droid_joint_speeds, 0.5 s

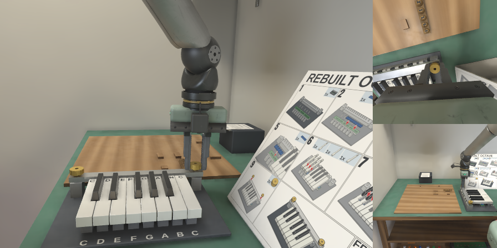R joints 94 33 25 105 -18 46 -51, 172 -488 65, 0 0 -100, -16 -99 0, 23. Torso joints 520. Base. Camera -345 -347 262, 95 -22 -21, -21 -98 4

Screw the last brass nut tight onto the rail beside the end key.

[-0.38, -0.06, -0.50, 0.00, 0.38, -0.06, 1.78, 1.00, -0.001, 0.000, 0.000, 0.000]
